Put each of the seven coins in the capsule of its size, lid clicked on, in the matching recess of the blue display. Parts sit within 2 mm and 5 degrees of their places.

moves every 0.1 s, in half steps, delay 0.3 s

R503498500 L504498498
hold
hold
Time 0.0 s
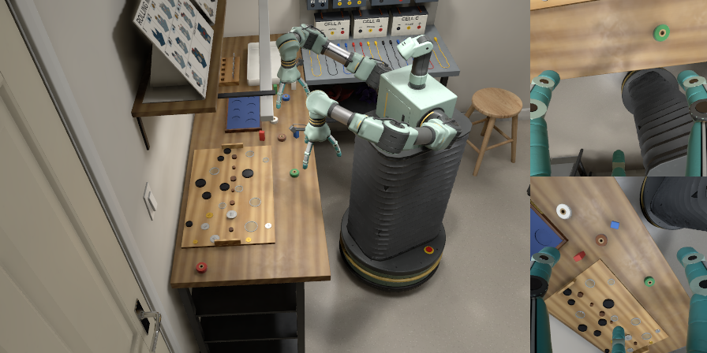C545 R505796662500600500539500408142t500418647i571541647m429541647e528762723 L527806579500600500460500592142t500582647i571459647m429459647e584755539

R504496498 L503498500
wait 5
R503502500 L508498494
R497522506 L534502468
R489548512 L562506440
R476574527 L584508415
R465588539 L597510404
R452590557 L599512401
R443584567 L599512404
R446576564 L599512404
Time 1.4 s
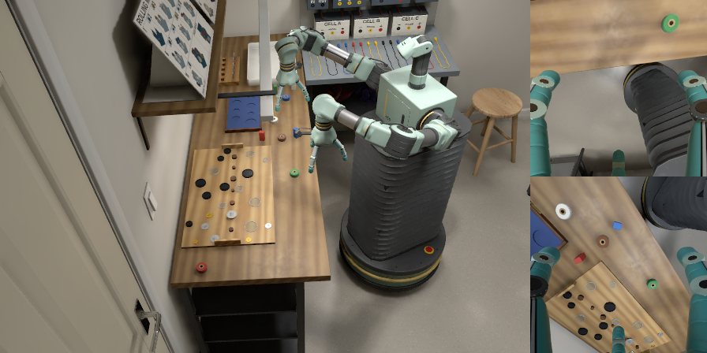C545 R503802663500600500539500408142t500418647i571541647m429541647e527766725 L534807573500600500460500592142t500582647i571459647m429459647e591756531

R458566551 L599512404
R475546531501500501500 L601512402
L599512401
L599512401
L594512407
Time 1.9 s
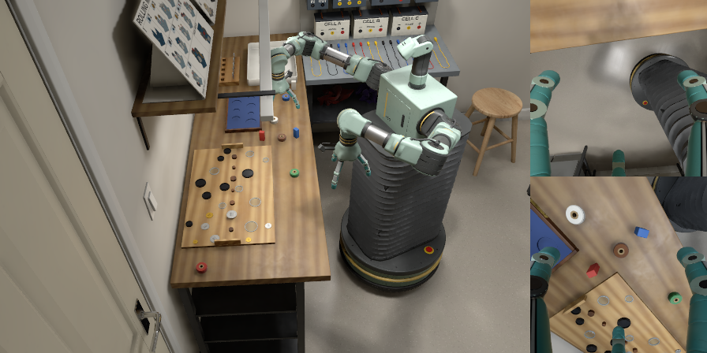C545 R493819675500600500539499408142t500418647i571541647m429541647e528777733 L553809553500600500460500592142t500582647i571459647m429459647e612759514

L570508434
hold
hold
hold
hold
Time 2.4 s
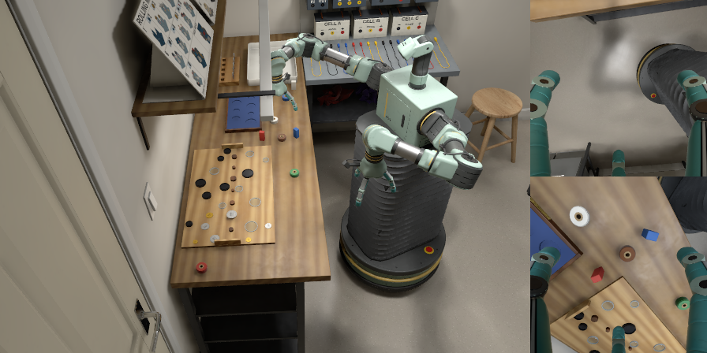C545 R491822676500600500539500408142t500418647i571541647m429541647e528779734 L571812535500600500460500592142t500582647i571459647m429459647e634765505

hold
hold
hold
R504494501 L504496501
R504494501 L504494501
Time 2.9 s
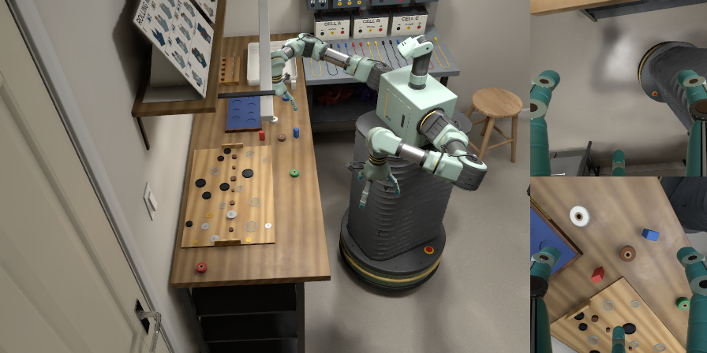C545 R491822676500600500539500408142t500418647i571541647m429541647e528779734 L573812533500600500460500592142t500582647i571459647m429459647e636765504

hold
hold
R503496500 L503498500
hold
hold
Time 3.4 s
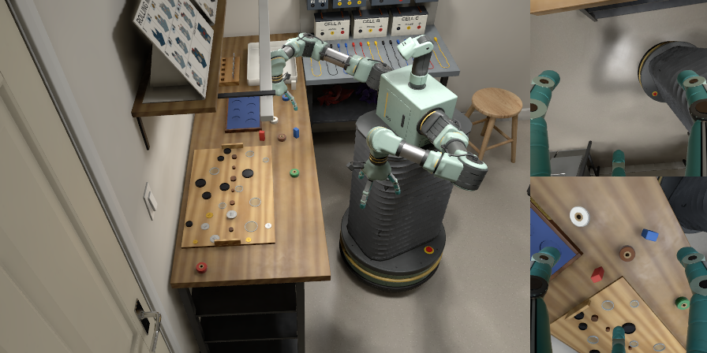C545 R491822676500600500539500408142t500418647i571541647m429541647e528778734 L573812533500600500460500592142t500582647i571459647m429459647e636765504

B501500500
B507503499
B518506497
B530510496
B539513495
B546516494
B551517493
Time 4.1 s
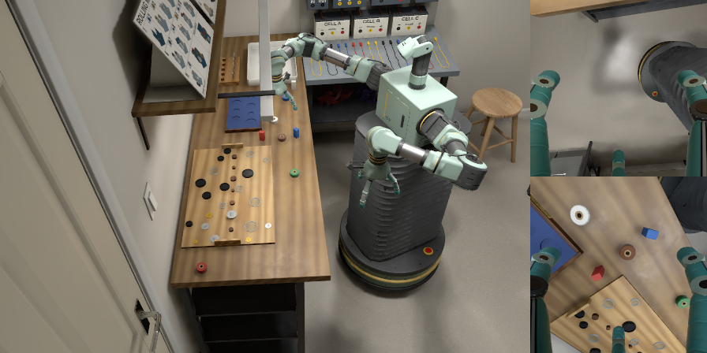C545 R490821676499600500539500408142t500418647i571541647m429541647e526778732 L572811532500600500461500592142t500582647i571459647m429459647e633765502

B552517493
B550516493
B546515493
B539513494
B530510496
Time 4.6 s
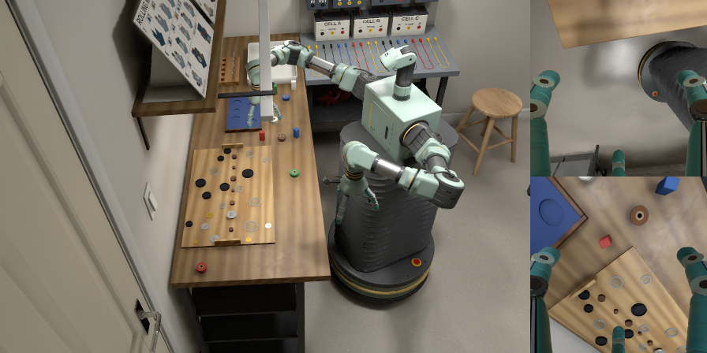C545 R473822662500600500537500407142t500418647i571541647m429541647e509778718 L552812518500600500463500593142t500582647i571459647m429459647e612765486

B519507497
B508503499
hold
hold
hold
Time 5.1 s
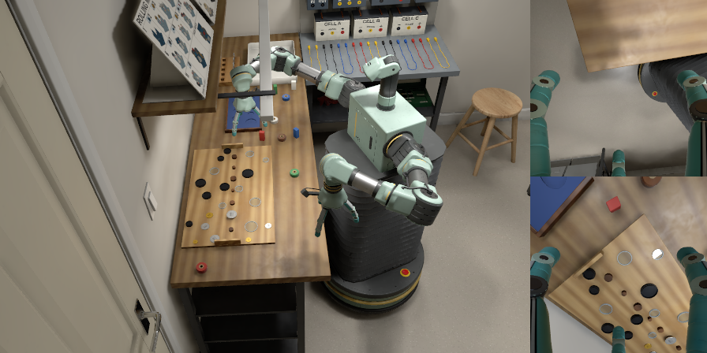C545 R457822651500600501535501406142t500418647i571541647m429541647e497778708 L533812505501600500464500593142t500582647i571459647m429459647e595765473

hold
hold
hold
hold
hold
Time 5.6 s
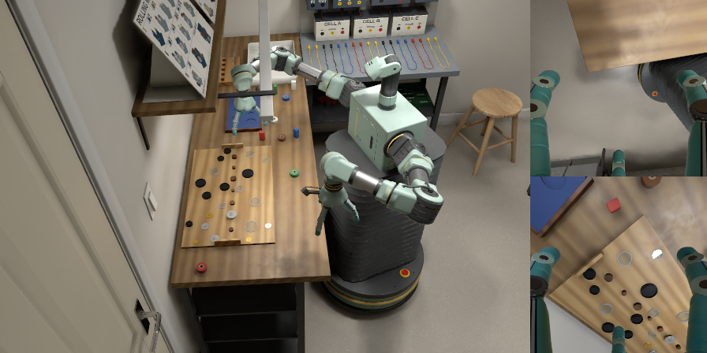C545 R457821652500600500535500406142t500418647i571541647m429541647e496778708 L533812505500600500465500594142t500582647i571459647m429459647e594765473

hold
hold
hold
hold
R500500503
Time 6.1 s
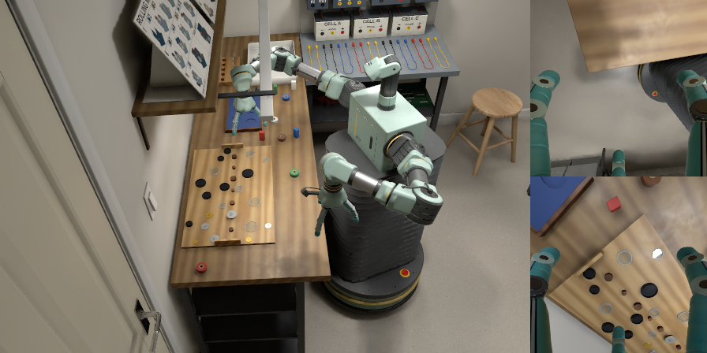C545 R457821652500600500535500406142t500418647i571541647m429541647e496778708 L533812505500600500464500593142t500582647i571459647m429459647e594765473

R492512515505500497500
R478528531509500492500
R463550547513500488500
R451566558516500485500
R448580564518500486500
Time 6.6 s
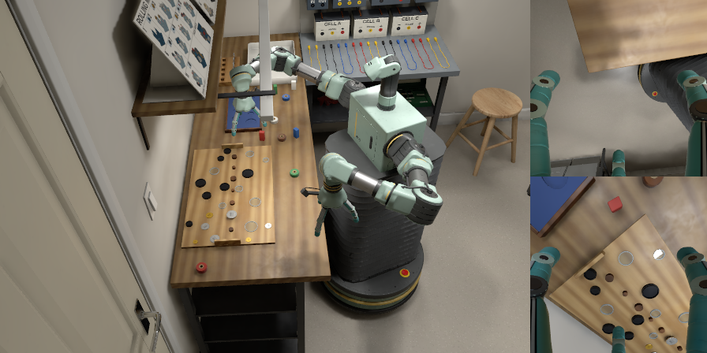C545 R456822653501600502535501406142t500418647i571541647m429541647e496778708 L533812505500600500465500593142t500582647i571459647m429459647e594765473

R450586562518500486500
R460582550518500486500
R474572535516500488500
R487548518512500492500
hold
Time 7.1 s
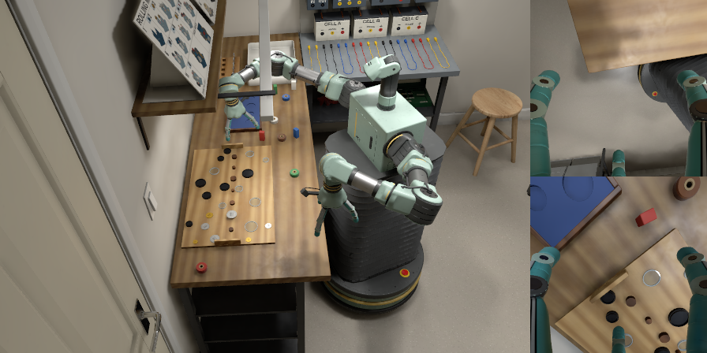C545 R447837664511599512536508407142t500418647i571541647m429541647e493782704 L533812505500600500465500593142t500582647i571459647m429459647e594765473

R500506503
hold
hold
hold
hold
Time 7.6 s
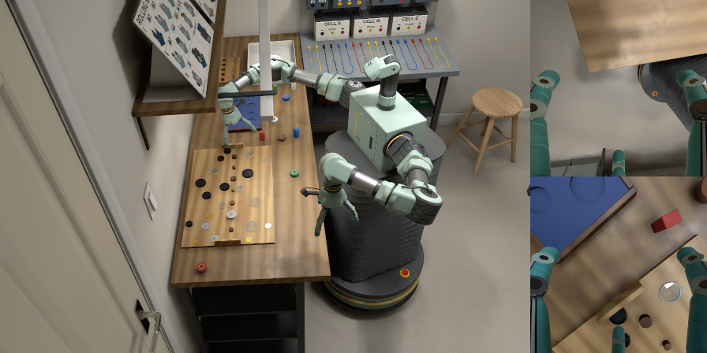C545 R444845667515597519536512408142t500418647i571541647m429541647e491785700 L533812505500600500464500593142t500582647i571459647m429459647e595765473

hold
R500498500
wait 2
R503498500
hold
R503498500
hold
R503504497
R501512493
R502524491
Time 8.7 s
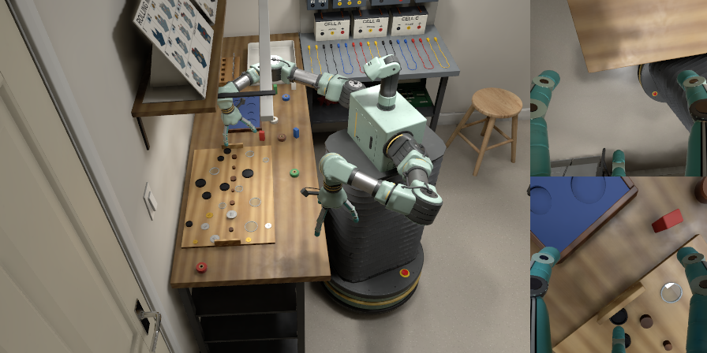C545 R444845667515597519536512408142t500418647i571541647m429541647e491785700 L533812505500600500464500593142t500582647i571459647m429459647e594765473

R501534493
R503536497
R501532499
R503522500
R503512500
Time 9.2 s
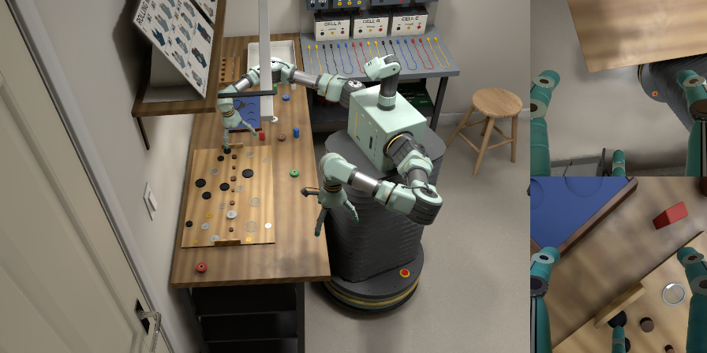C545 R444848666515597519536512408142t500418647i571541647m429541647e490787699 L533812505500600500465500593142t500582647i571459647m429459647e594765473

R503504494
R504500487
R503500479
R503500473
R504498469
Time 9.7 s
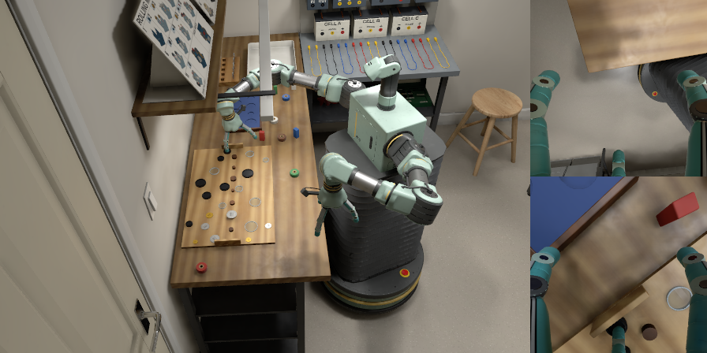C545 R444853666515597518536512407142t500418647i571541647m429541647e490790699 L533812505500600500465500593142t500582647i571459647m429459647e594765473

R504498469
R504496474m500501500
R504490487
R504478496
R501464501
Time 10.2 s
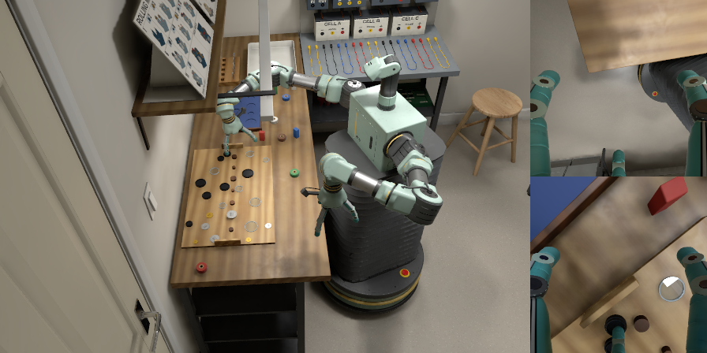C545 R444853660515597518536512407142t500418647i571541647m429541647e488790696 L533812505500600500464500593142t500582647i571459647m429459647e594765473

R503462503
hold
hold
hold
hold
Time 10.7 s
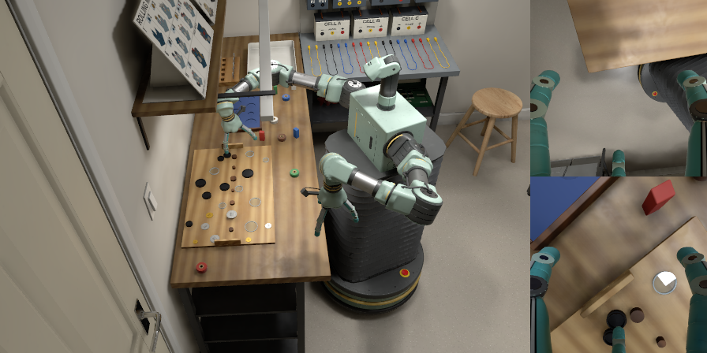C545 R444848659515597519536512408142t500418647i571541647m429541647e488788695 L533812505500600500465500593142t500582647i571459647m429459647e595765473

R501488501t500504500i497498500m504497500
R501476499499500501500t500512500i490494500m511494500
R501458496493500505500t500512500i490494500m510494500
R498444487487500512500t500509499i491495499m509495499
R487438464481500515500t500506500i491495500m509494500
R475442440478500518500t500505500i490494500m510494500
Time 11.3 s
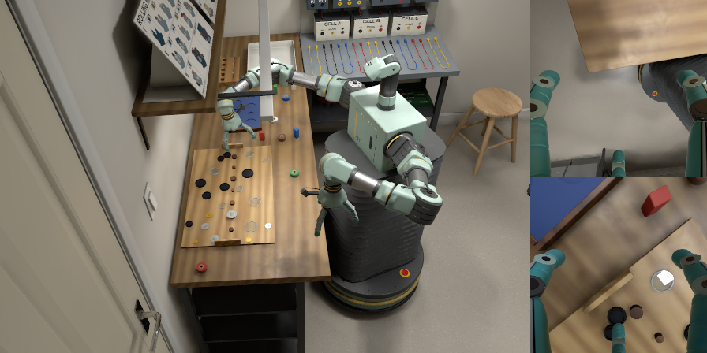C545 R444846659515597518536512407131t500427647i564537647m437537647e488786695 L533812505500600500464500593142t500582647i571459647m429459647e595765473

R470460428478500518500t500505500i490494500m510494500
R472478429478500518500t500507500i490494500m510494500
R482490451484502512500t500508500i490494500m510494500
Rt500508500i490494499m510494498
Rt500508500i490494494m510494494
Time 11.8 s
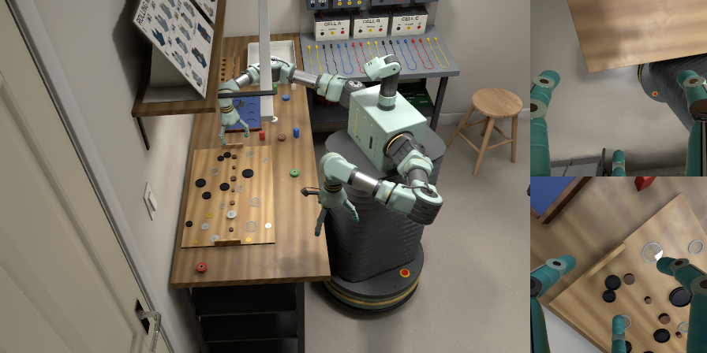C545 R440836650505600506535504407101t500437647i549528647m451528647e489783695 L533812505500600500464500593142t500582647i571459647m429459647e595765473

Rt500509500i490494490m510494490
R503498500499500501500t500509500i490494488m510495488
Rt500512494i496498494m504498494
Rt500512490i497499496m503498496
Rt500511488
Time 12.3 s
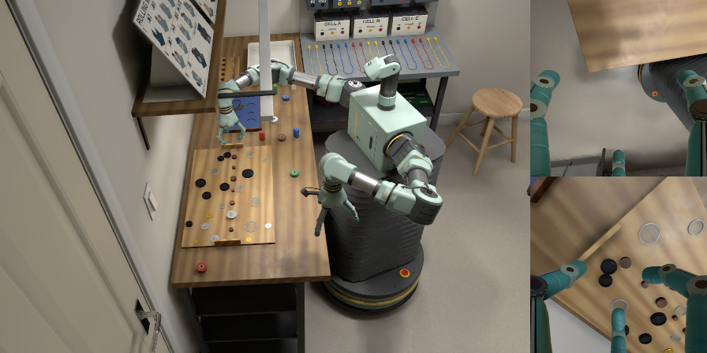C545 R438836645501600500534500406066t500451647i532518639m468518639e488785694 L533812505500600500465500593142t500582647i571459647m429459647e595765473

Rt500509495i495497497m505497497 B500501502
Rt500511500i486492492m514492493 B501504511
Rt500498502i501500500m499501500 B502509526
Rt500498497i504502502m496502502 B503515543
Ri507504503m493504503 B504520557
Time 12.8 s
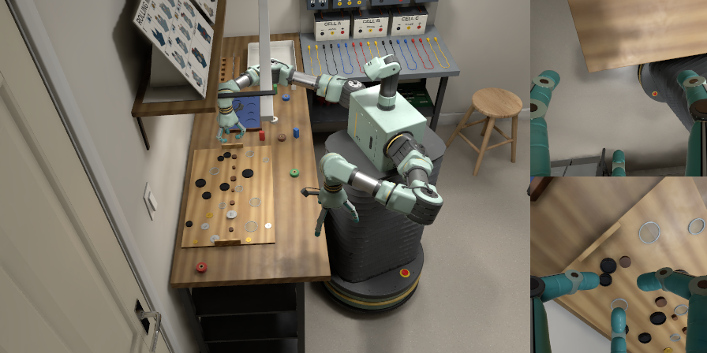C545 R438836644500600500535500406044t500469636i525515632m475514632e488785694 L533812505500600500464500593142t500582647i571459647m429459647e595765473

B504524567
B504525570
Rt500500499 B504523567
B503520559
B503516546
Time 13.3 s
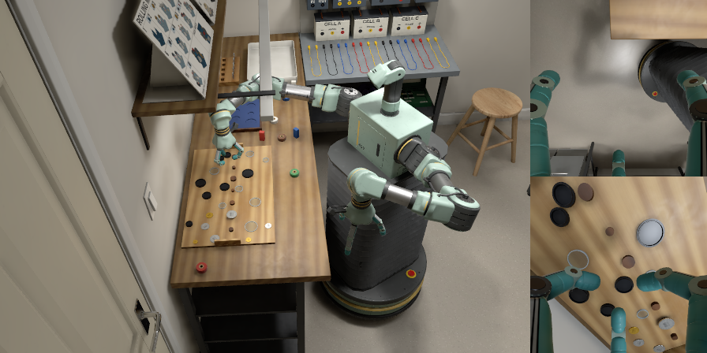C545 R436836604500600500551500414046t500469633i527515632m473515632e478785667 L556812484500600500448500585142t500582647i571459647m429459647e619765466

B502510529
hold
hold
hold
hold
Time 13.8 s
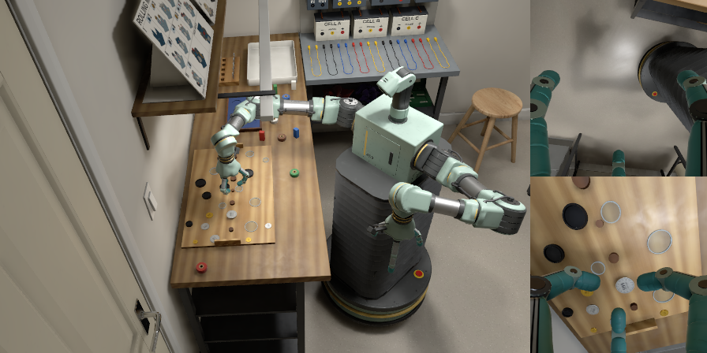C545 R442835570500600500565500424046t500469632i527515632m473515632e472785634 L579812471500600500435500576142t500582647i571459647m429459647e648765463

hold
R501518472500504500500
R500540446500508500500
R496564427500512500500
R497572422501512501500
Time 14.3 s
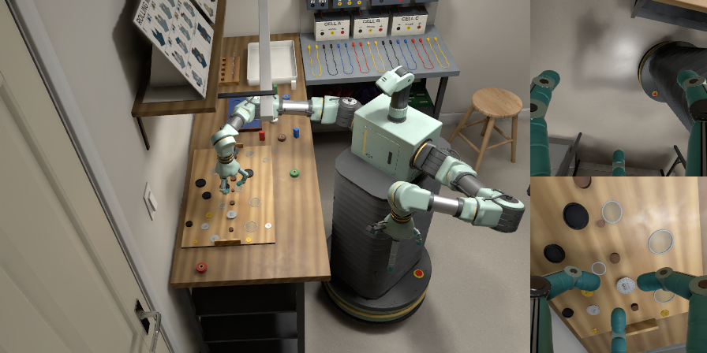C545 R442836570500600500565500424046t500469632i527515632m473515632e472785634 L579812471500600500434500575142t500582647i571459647m429459647e648765463

R498570436500512503500
R499560453499512501500
R501540474
R501522490
hold
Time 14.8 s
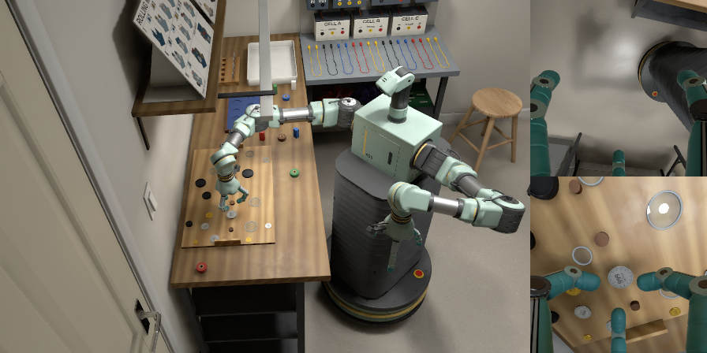C545 R441848557500600501559500419046t500469632i527515632m473515632e471791621 L579812471500600500434500576142t500582647i571459647m429459647e648765463

hold
R501498501
hold
R501504501
R502514504
R502524504
R500526506
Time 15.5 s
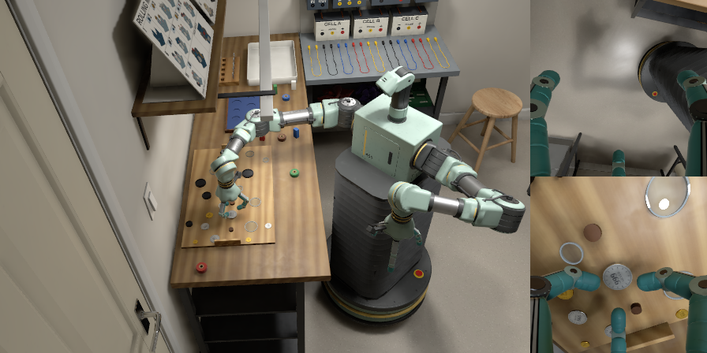C545 R441852554500600500556500417046t500469632i527515632m473515632e472795618 L579812471500600500434500575142t500582647i571459647m429459647e648765463

R500524503
R500520503
R501516501
R501512501
R501510501
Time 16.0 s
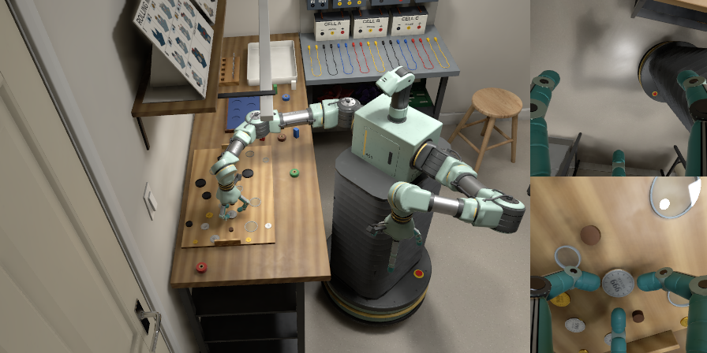C545 R440857555500600500556500417046t500469632i527515632m473515632e472797618 L579812471500600500434500575142t500582647i571459647m429459647e648765463

hold
hold
hold
hold
Rt500504500i496498500m504498500
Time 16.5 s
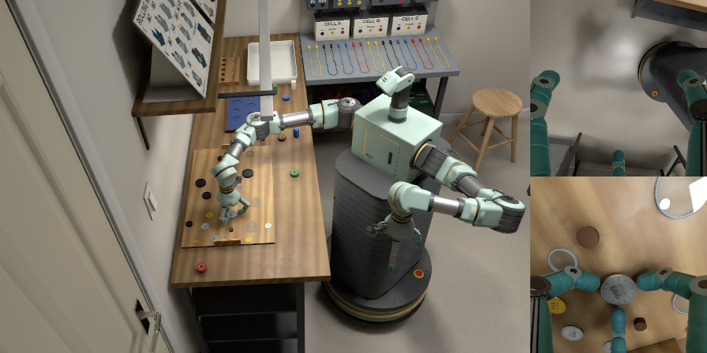C545 R440860555500600500556500417046t500469632i527515632m473515632e472799618 L579812471500600500434500576142t500582647i571459647m429459647e648765463

hold
Ri496498500m504498500
Rt500505500i496498500m504498500
Ri496498500m504498500
Rt500504500i496498500m504498500
Rt500500499i498498499m502499499
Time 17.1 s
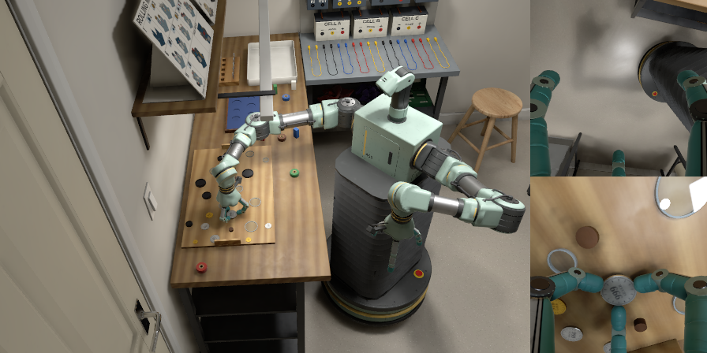C545 R440860555500600500556500417038t500473632i523513632m477513632e472799618 L579812471500600500434500576142t500582647i571459647m429459647e648765463

Rt500502498i495497497m505497497
R503494503t500503497i494496496m506496496
R503488503m506497497
R503472508500504500500i494497497
R507454519500510500500
R512446543500516500500
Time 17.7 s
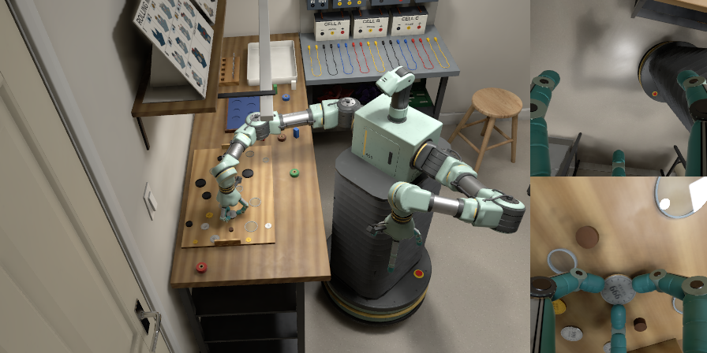C545 R440860555500600500556500417035t500474633i522512633m478512633e472799618 L579812471500600500434500575142t500582647i571459647m429459647e648765463

R521452575500518500500
R528466603500520500500
R532480620500520500500
R534490627500520500500
R536496628501520499500
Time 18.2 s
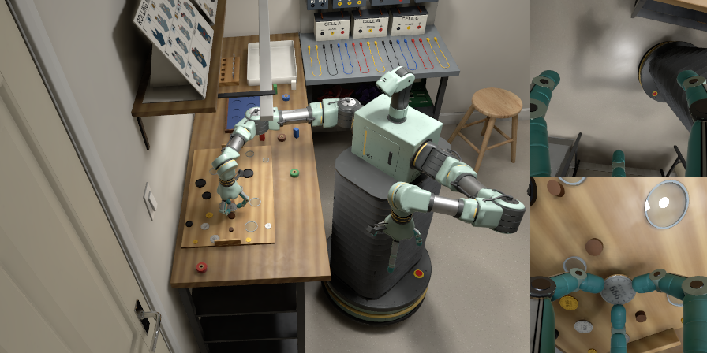C545 R442853560500600500551500414035t500474632i522512633m478512633e471795625 L579812471500600500434500576142t500582647i571459647m429459647e648765463

R536498628501522499500
R534498627501522499500
R534498627500522500500 L501498501
R534496627500520500500
R534500619500520500500
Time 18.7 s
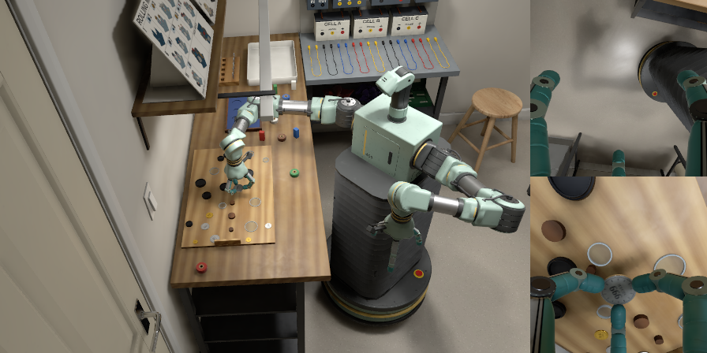C545 R447851582500600500540500408035t500474632i522512633m478512633e473795650 L579812471500600500434500575142t500582647i571459647m429459647e648765463

R528504603501520499500
R521506575501516499500
R512504543
R508500518500506500500
hold
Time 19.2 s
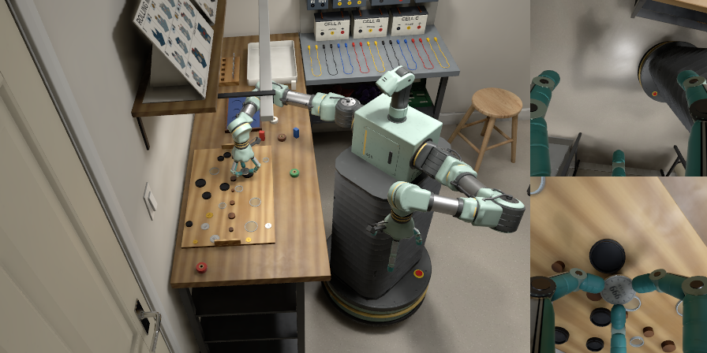C545 R454851608499600500525500403035t500474632i522512633m478512633e482797673 L579812471500600500434500575142t500582647i571459647m429459647e648765463

hold
hold
R501516501
R500532500
R500540500
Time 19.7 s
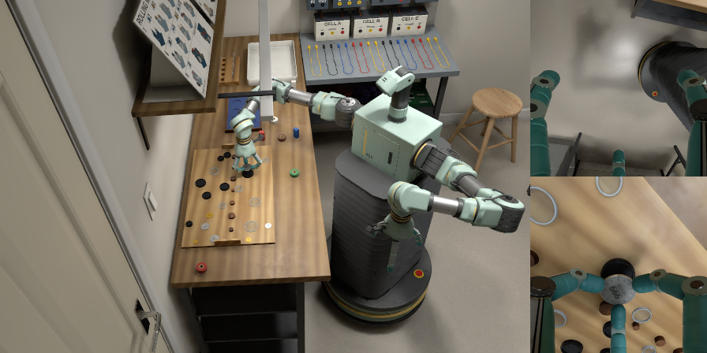C545 R455852614500600500519500402035t500474632i522512633m478512633e485797678 L579812471500600500434500576142t500582647i571459647m429459647e648765463

R500536500
R501526501
R503516500
R503508500
hold
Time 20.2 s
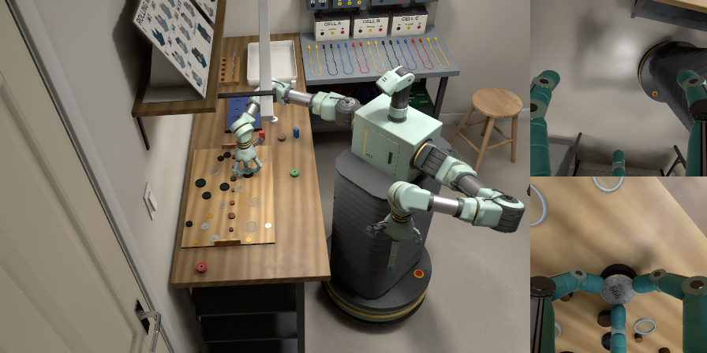C545 R455858614500600500519500402035t500474632i522512633m478512633e485798678 L579812471500600500434500576142t500582647i571459647m429459647e648765463

hold
hold
Rt500502499i495498497m504498497
R501496501t500501500i498499499m502499499
R501494501t500499500i501500500m499500500
R501492501t500498500i502501500m498501500
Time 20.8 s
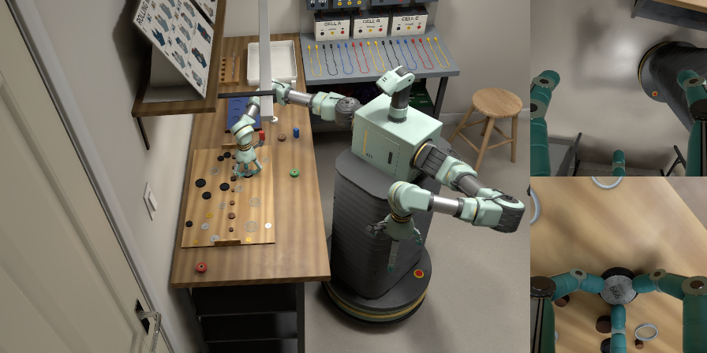C545 R455860613500600500519500402035t500474632i522512633m478512633e485799678 L579812471500600500434500575142t500582647i571459647m429459647e648765463

R503492500t500496500i504502500m497502500
R503490500t500493503i509505505m491506505
R503484500t500493504
R501476499
R504462487
